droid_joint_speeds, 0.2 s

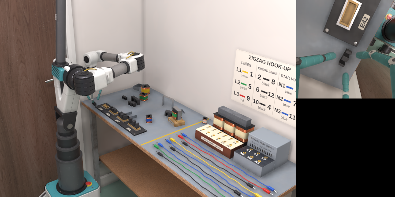R joints 99 -10 -96 97 -88 84 110, 295 224 842, 0 0 -100, -100 6 0, 51, tips 0 -31 200, 28 16 199, -28 16 199. Torso joints 269. Base. Camera -622 -1761 1837, 51 75 -42, 82 -57 0

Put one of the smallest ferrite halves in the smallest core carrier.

[-0.08, -0.01, -0.10, -0.02, -0.09, -0.08, -0.02, 0.75, 0.000, 0.011, -0.005, -0.011, -0.008, -0.005, 0.013, -0.008, -0.005, 0.000, 0.000, 0.000, 0.00]
